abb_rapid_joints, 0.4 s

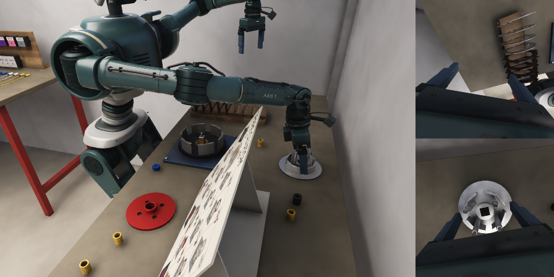R joints 88 5 -109 45 96 -65 34, 640 -68 34, 20 2 -98, 13 -99 0, 106. L joints 138 70 -123 104 108 -99 -2, 403 378 261, 0 0 -100, -54 -84 0, 110. Torso joints 417. Base. Camera 568 -801 531, -26 81 -52, 96 28 -3
T_ROB_R: MoveAbsJ [87.7,5.3,-109.3,45.3,95.5,-65.1,33.8], vmax, fine, tool0;
T_ROB_R: g_MoveTo 105.6;
T_ROB_L: MoveAbsJ [138.5,69.7,-123.3,104.0,108.1,-98.9,-1.5], vmax, fine, tool0;
T_ROB_L: g_MoveTo 110.0;
Set_torso [416.8];
Set_base [0.0,0.0,0.0];

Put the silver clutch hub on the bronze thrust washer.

T_ROB_R: MoveAbsJ [86.9,4.9,-109.2,44.4,95.2,-64.6,33.5], vmax, fine, tool0;
Set_base [-0.2,-0.1,0.0];
